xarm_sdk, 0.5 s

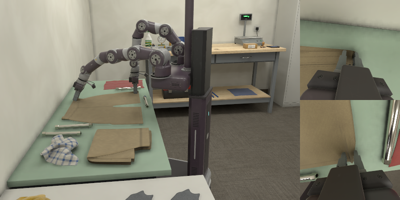R 384 -117 163, 1 0 -100, 47 -88 0, 24. L 714 185 168, 40 18 -90, 39 -92 -1, 24. Base. Camera -497 1635 759, 38 -87 -32, -92 -39 -2
right.set_servo_cartesian([384.5, -117.1, 163.5, 179.9, -0.6, 28.0])
right.set_gripper_position(221)
left.set_servo_cartesian([714.2, 184.9, 168.4, -179.6, -25.6, 22.9])
left.set_gripper_position(217)
base.move(0.0, 0.0, 0.0)

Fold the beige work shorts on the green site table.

right.set_servo_cartesian([380.2, -109.4, 160.8, 179.9, -0.5, 28.0])
right.set_gripper_position(84)
left.set_servo_cartesian([709.8, 193.4, 164.4, -179.6, -25.8, 22.8])
left.set_gripper_position(86)
base.move(-0.2, 0.2, 0.0)
